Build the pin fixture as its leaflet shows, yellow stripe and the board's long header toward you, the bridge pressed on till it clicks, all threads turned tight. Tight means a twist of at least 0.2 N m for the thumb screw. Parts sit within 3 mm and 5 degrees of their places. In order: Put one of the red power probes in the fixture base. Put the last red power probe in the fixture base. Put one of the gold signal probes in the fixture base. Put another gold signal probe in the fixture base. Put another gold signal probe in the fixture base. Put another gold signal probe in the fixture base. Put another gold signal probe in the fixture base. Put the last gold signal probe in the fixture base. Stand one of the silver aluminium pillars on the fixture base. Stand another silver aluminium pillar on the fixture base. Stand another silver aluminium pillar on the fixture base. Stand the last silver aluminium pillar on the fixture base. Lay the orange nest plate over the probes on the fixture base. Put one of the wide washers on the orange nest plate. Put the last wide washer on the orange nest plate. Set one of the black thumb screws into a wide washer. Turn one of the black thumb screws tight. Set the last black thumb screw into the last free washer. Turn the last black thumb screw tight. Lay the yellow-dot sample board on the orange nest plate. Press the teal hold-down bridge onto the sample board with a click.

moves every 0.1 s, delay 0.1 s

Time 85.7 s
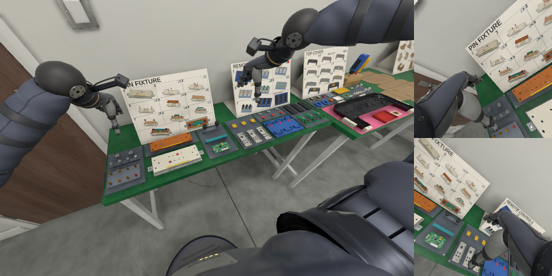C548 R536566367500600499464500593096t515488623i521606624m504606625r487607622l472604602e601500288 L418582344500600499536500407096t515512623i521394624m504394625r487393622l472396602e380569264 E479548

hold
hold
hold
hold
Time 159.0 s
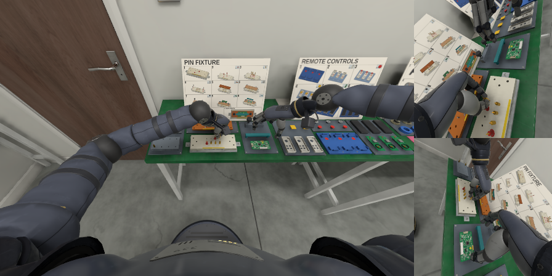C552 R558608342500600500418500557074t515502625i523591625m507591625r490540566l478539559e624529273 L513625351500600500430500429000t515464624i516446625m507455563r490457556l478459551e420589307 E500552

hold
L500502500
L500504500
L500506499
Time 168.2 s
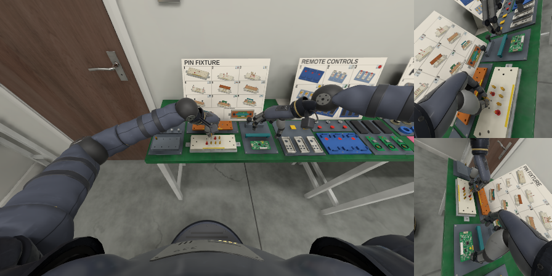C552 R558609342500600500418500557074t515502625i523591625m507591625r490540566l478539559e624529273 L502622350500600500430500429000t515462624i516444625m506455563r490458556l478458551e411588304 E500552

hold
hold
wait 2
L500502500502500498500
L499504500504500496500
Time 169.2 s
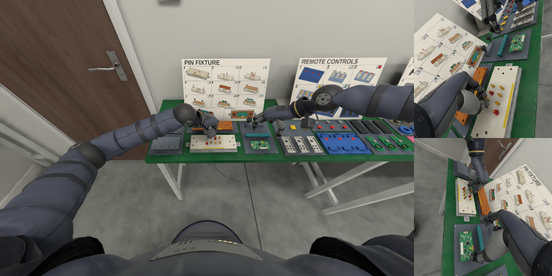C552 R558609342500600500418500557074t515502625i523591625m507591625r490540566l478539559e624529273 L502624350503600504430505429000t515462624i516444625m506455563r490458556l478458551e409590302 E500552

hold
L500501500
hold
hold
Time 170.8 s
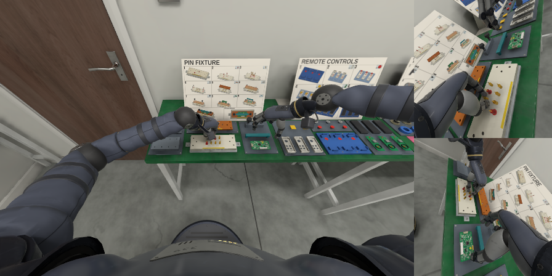C552 R558609342500600500418500557074t515502625i523591625m507591625r490540566l478539559e624529273 L502627350503600504430505429003t515465624i516441625m506455562r490458556l478458551e410591301 E500552

hold
Lt500502500
L500496500e498495502
L499490500
L497483500i499499500m500500502r500502502l500501501
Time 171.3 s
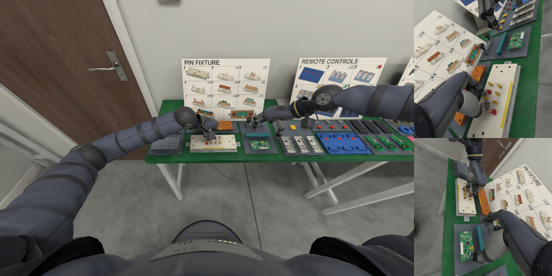C552 R558609342500600500418500557074t515502625i523591625m507591625r490540566l478539559e624529273 L502625350503600504430505429006t515468624i516440625m506455562r490458556l478458551e409590302 E500552

L494478499m500501507r500502506l501502505
L485481500m500501505l500501504
L475488500t500501501i500499500m500501507l500501503
L463495500499500501500m500500505r500500502l500500502
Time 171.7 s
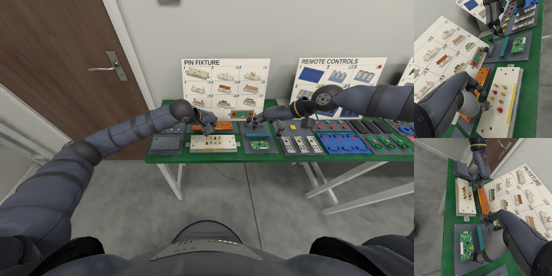C552 R558609342500600500418500557074t515502625i523591625m507591625r490540566l478539559e623529273 L497618350503600504430505429006t515468624i516438626m507456568r490460561l478460555e404586301 E500552

L455498500t500501500m500500505r500500502
L450500500r500500502l501500502
L449500499499500500500r500500502
L448500499r500500502l500500502
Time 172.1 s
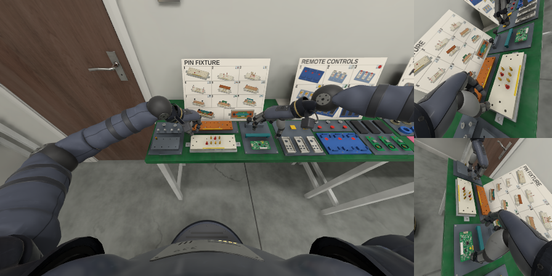C552 R558609342500600500418500557074t515502625i523591625m507591625r490540566l478539559e624529273 L478618350503600503430504428007t515469624i516438626m507456573r490460564l479460557e389583291 E500552

L448500500499500501500r500500502l500500502e468484474
L448501500
L450500500499500501500
L454500500
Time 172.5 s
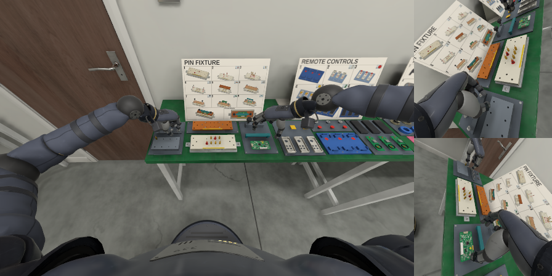C552 R558609342500600500418500557074t515502625i523591625m507591625r490540566l478539559e624529273 L453618350501600502430502428007t515469624i516438626m507456574r490460566l478460559e376577279 E500552

L460500500499500501500m500500501
L469503500
L478506500499500501500
L488507500
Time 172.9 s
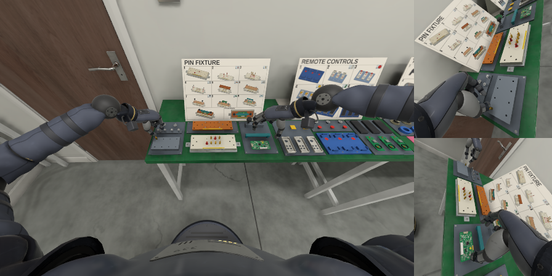C552 R558609342500600500418500557074t515502625i523591625m507591625r490540566l478539559e624529273 L439619350500600501430501428007t515469624i516438626m507456574r490460566l478460559e370574272 E500552

L495507500
L498505500499500500500
L499503500
hold
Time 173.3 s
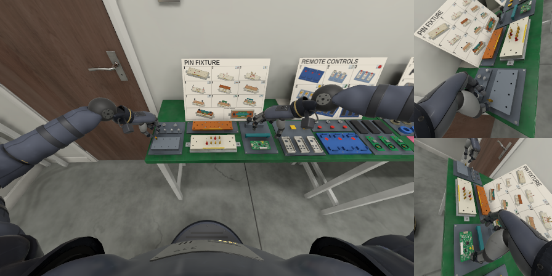C552 R558609342500600500418500557074t515502625i523591625m507591625r490540566l478539559e624529273 L437621350500600500430500428007t515469624i516438626m507456574r490460566l478460559e370574271 E500552

hold
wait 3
L500503500
L500507501
L500512501
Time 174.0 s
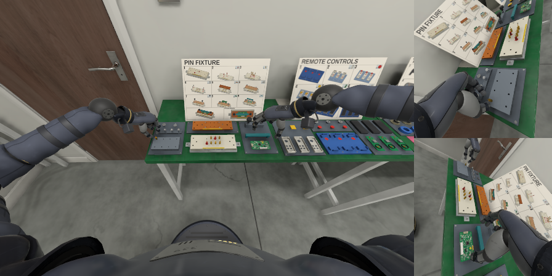C552 R558609342500600500418500557074t515502625i523591625m507591625r490540566l478539559e624529273 L437622350500600500430500428007t515469624i516438626m507456574r490460566l478460559e370575272 E500552

L500513501
L500512501
L500509500
L500505499
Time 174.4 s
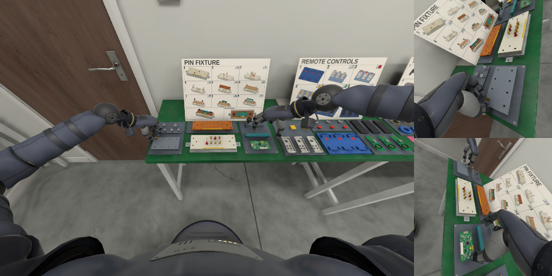C552 R558609342500600500418500557074t515502625i523591625m507591625r490540566l478539559e624529273 L437627350500600500430500428007t515469624i516438626m507456574r490460566l478460559e371576271 E500552

hold
L500500500
Lt500497500i500504500
Lt500496500i500505500
Lt500496500i500505500
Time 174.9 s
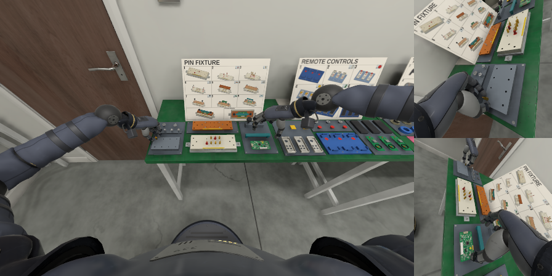C552 R558609342500600500418500557074t515502625i523591625m507591625r490540566l478539559e624529273 L437628350500600500430500428005t515468624i516440626m507456574r490460566l478460559e371576271 E500552

Lt500496500i500506500
Lt500496500i501506500
Lt500496500i500504500
Lt500498499i501505498
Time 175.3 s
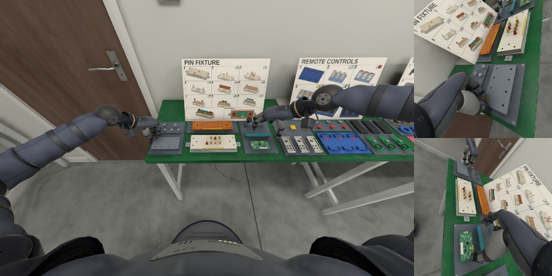C552 R558609342500600500418500557074t515502625i523591625m507591625r490540566l478539559e624529273 L437628350500600500430500428000t515464625i516444627m507456574r490460566l478460559e371576271 E500552

Lt501494497i502509496m500500498r500500498l500500499
Lt501490496i502512495m500500497r500500497l501500497
Li501510496m500500497
Lm500500497r500500497l501499497
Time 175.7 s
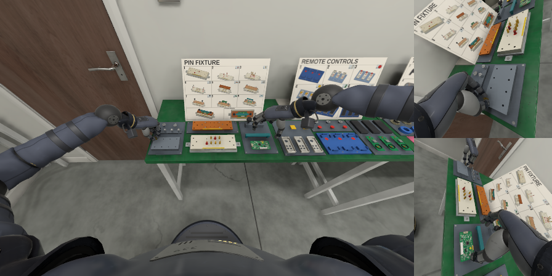C552 R558609342500600500418500557074t515502625i523591625m507591625r490540566l478539559e624529273 L437628350500600500430500428000t515464624i516446625m507456572r490460564l479460557e371576271 E500552

Li502510497m500500497r500500497
Lm500500497l500500498
L500499500m500500497r500500497l500500498
L500495500
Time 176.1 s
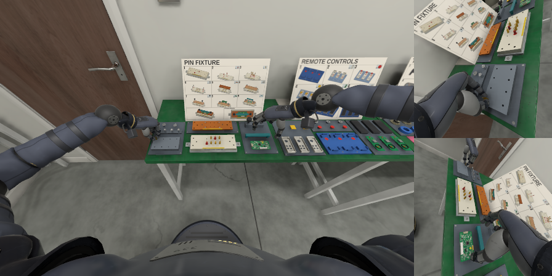C552 R558609342500600500418500557074t515502625i523591625m507591625r490540566l478539559e624529273 L437628350500600500430500428000t515463624i517445626m507456568r490460560l479460554e371576271 E500552

L500489500t502491498m500500497r500499497l500499498
L500481499
L502475499i501510496m500500497l500499498
L511475500t502491497r499499499
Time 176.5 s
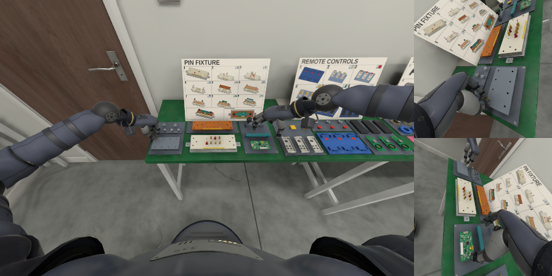C552 R558609342500600500418500557074t515502625i523591625m507591625r490540566l478539559e624529273 L438622350500600500430500428000t515464624i517446626m507456565r490459558l479459552e370574272 E500552

L521480500
L533489500t502490497m500499498r500499499
L543496500e518507525
L550499500e523508529
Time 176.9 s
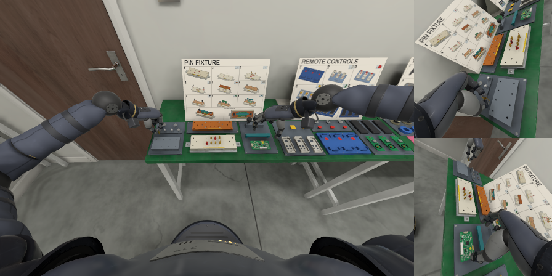C552 R558609342500600500418500557074t515502625i523591625m507591625r490540566l478539559e624529273 L448615350500600500430500428000t515464624i516446626m507455563r490458557l478458551e376576280 E500552

L553500500e527509531
L554500500
L553500500
L552500499
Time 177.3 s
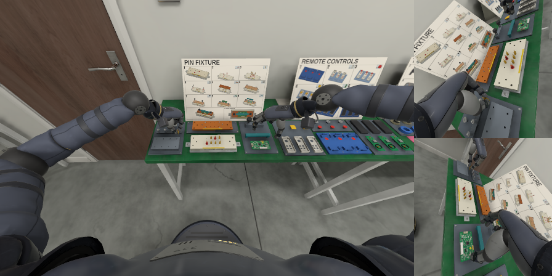C552 R558608342500600500418500557074t515502625i523591625m507591625r490540566l478539559e624529273 L471615350500600500430500428000t515464624i516446626m507455562r490458556l478458551e389580293 E500552

L551500499
L546500500
L538503500
L525510499
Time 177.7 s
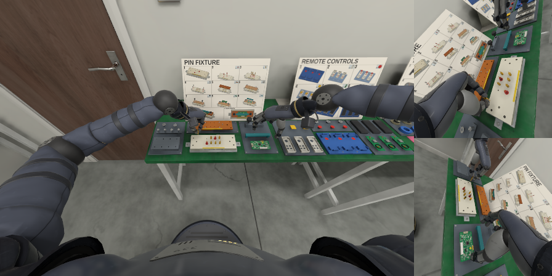C552 R558608342500600500418500557074t515502625i523591625m507591625r490540566l478539559e624529273 L492615350500600500430500429000t515464624i516446626m507455562r490458556l478458551e404583302 E500552

L513515499
L505514499
L501509500
L500506500
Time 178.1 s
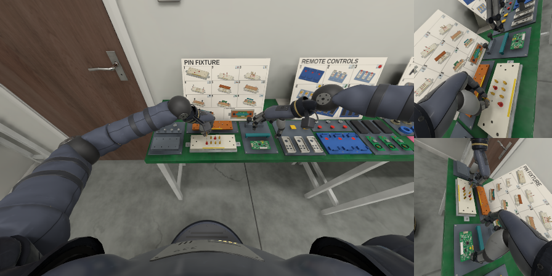C552 R558608342500600500418500557074t515502625i523591625m507591625r490540566l478539559e624529273 L498621350500600500430500428000t515464624i516446626m507455562r490458556l478458551e407586303 E500552

hold
L499501500
hold
L500500500
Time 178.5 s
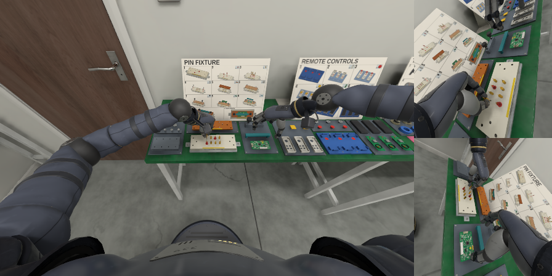C552 R558608342500600500418500557074t515502625i523591625m507591625r490540566l478539559e624529273 L497622350500600500430500428000t515464624i516446626m507455562r490458556l478458551e407586302 E500552

hold
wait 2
L500501501
L501502501
L501502500
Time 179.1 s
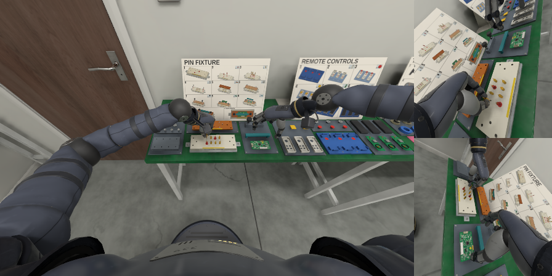C552 R558608342500600500418500557074t515502625i523591625m507591625r490540566l478539559e624529273 L498622350500600500430500428000t515464624i516446626m507455562r490458556l478458551e407587302 E500552

L501502500
L500503500
L500503500
L500503500
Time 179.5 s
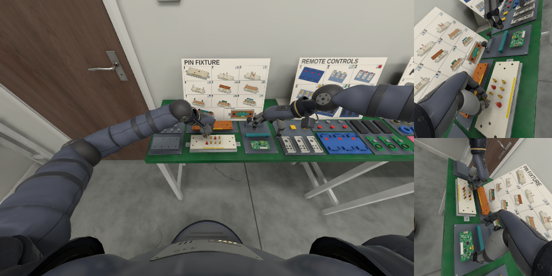C552 R558608342500600500418500557074t515502625i523591625m507591625r490540566l478539559e624529273 L498623350500600500430500428000t515464624i516446626m507455562r490458556l478458551e407587302 E500552

L500504500
hold
hold
hold
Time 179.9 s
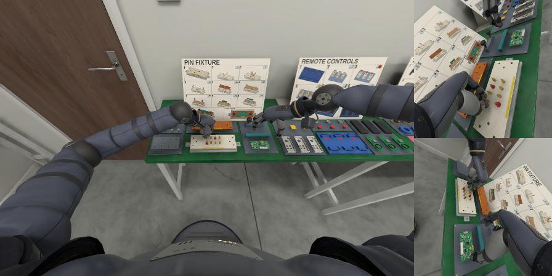C552 R558608342500600500418500557074t515502625i523591625m507591625r490540566l478539559e624529273 L498625350500600500430500428000t515464624i516446626m507455562r490458556l478458551e407588302 E500552

L500502500
L500505500
L500506499
L500505499
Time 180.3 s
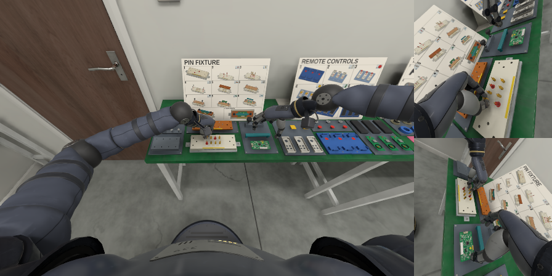C552 R558608342500600500418500557074t515502625i523591625m507591625r490540566l478539559e624529273 L498626350500600500430500428000t515464624i516446626m507455562r490458556l478458551e407588302 E500552

L500503500
Lt502493498i501507498r500499499
Lt500498499i500502499r500499500
Lt500501500i500499500r500501500
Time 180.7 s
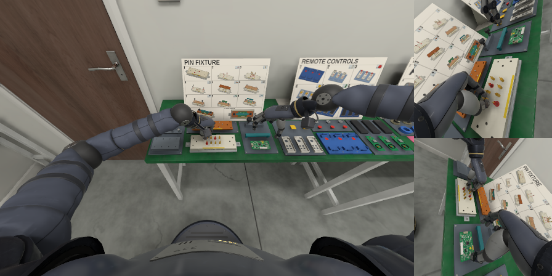C552 R558608342500600500418500557074t515502625i523591625m507591625r490540566l478539559e624529273 L498627350500600500430500428000t515464624i516445626m507455562r490457556l478458551e407589301 E500552

L500501500t500502500i500498500r500501500
Lt500503500i499497500
Lt500504500i499496500
hold
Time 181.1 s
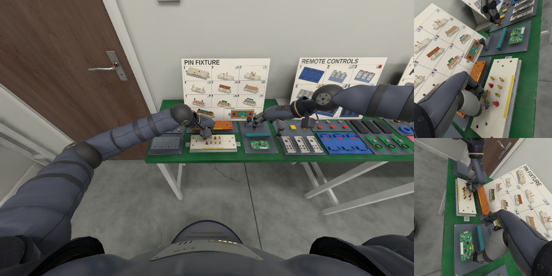C552 R558608342500600500418500557074t515502625i523591625m507591625r490540566l478539559e624529273 L498627350500600500430500428003t515467624i516444626m507455562r490458556l478458551e407589301 E500552

L500500500t501500500i499496500
L500499500i500497500
L500496500t500498500
L500491500t500499500i500498500m500500502r500500502l500501501
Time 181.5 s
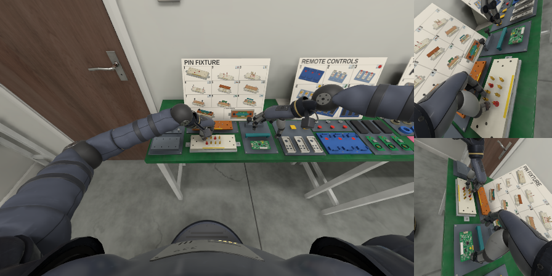C552 R558608342500600500418500557074t515502625i523591625m507591625r490540566l478539559e624529273 L498627350500600500430500428006t515468624i516440625m507455562r490458556l478458551e407589301 E500552

L499484500m500503504r500501504l501502503e498489504
L496479501t500504500i499496500m500500505l500502505
L488481504m500502505r500501506l500500504
L478487508t500504500m499500507l500500502
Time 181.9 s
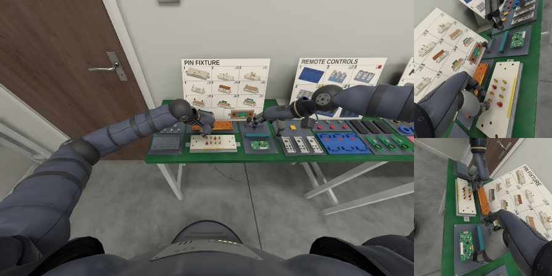C552 R558609342500600500418500557074t515502625i523591625m507591625r490540566l478539559e624529273 L497620351500600500430500429008t515469624i515436625m507456567r491459560l478461555e405585303 E500552

L468493512r499500504l500500502
L461498515m500499504
L457500516r500500502l500500502
L456500516m500499502
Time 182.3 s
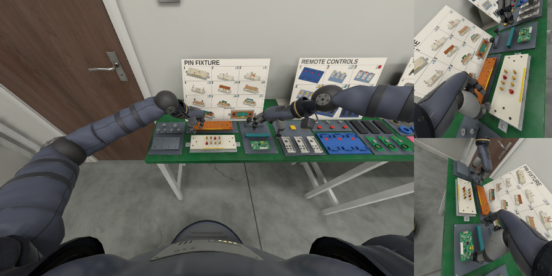C552 R558609342500600500418500557074t515502625i523591625m507591625r490540566l478539559e624529273 L480618357500600500430500428011t515472624i515435626m507457573r490460565l478460558e396582298 E500552

L460500514r500500501l501500501
L466501512l501500501
L475504509
L483506507
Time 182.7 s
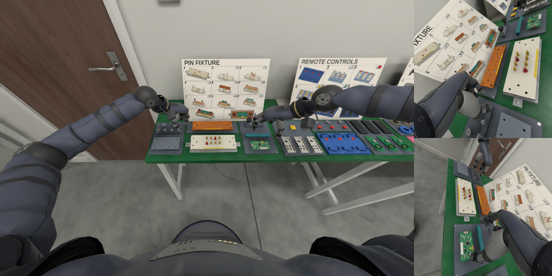C552 R558609342500600500418500557074t515502625i523591625m507591625r490540566l478539559e624529273 L466618362500600500430500428012t515472624i515435626m506456574r490460566l479460559e389580293 E500552

L490507504
L496506501
L499504500
L500503500
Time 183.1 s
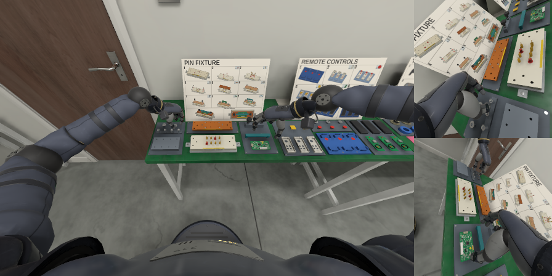C552 R558609342500600500418500557074t515502625i523591625m507591625r490540566l478539559e624529273 L462621363500600500430500429012t515472624i515435626m506456574r490460566l479460559e388581292 E500552

hold
hold
hold
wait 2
L500504501
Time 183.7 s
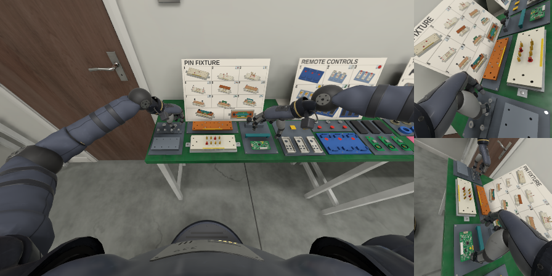C552 R558609342500600500418500557074t515502625i523591625m507591625r490540566l478539559e624529273 L462621363500600500430500428012t515472624i515435626m506456574r490460566l479460559e388581292 E500552

L500509501
L499514501
L500516500
L500515500
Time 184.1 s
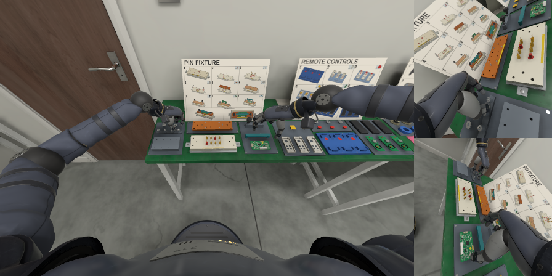C552 R558609342500600500418500557074t515502625i523591625m507591625r490540566l478539559e624529273 L462627364500600500430500428012t515472624i515435626m506456574r490460566l479460559e388583291 E500552

L500512500
hold
L500502500
hold
